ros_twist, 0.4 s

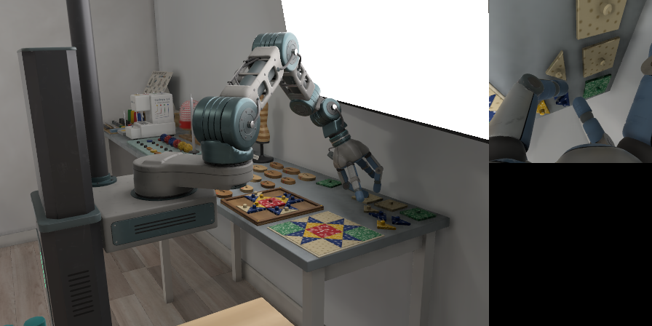R 655 -68 67, 31 -41 -86, 52 -68 52, 16, tips 0 -18 157, 124 0 138, 0 18 157, -124 0 138. Base. Camera -245 -963 465, 46 85 -24, 87 -48 -3

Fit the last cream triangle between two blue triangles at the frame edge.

twist: {linear: {x: 0.024, y: -0.043, z: -0.053}, angular: {x: 0.00, y: 0.00, z: 0.00}}
gripper: {position: 0.016}
thumb: {thumb_x: 0.000, thumb_y: 0.000, thumb_z: 0.000}
index: {index_x: 0.000, index_y: 0.000, index_z: 0.000}
middle: {middle_x: 0.000, middle_y: 0.000, middle_z: 0.000}
ring: {ring_x: 0.000, ring_y: 0.000, ring_z: 0.000}
cmd_vel: {linear: {x: 0.000, y: 0.000}, angular: {z: 0.000}}
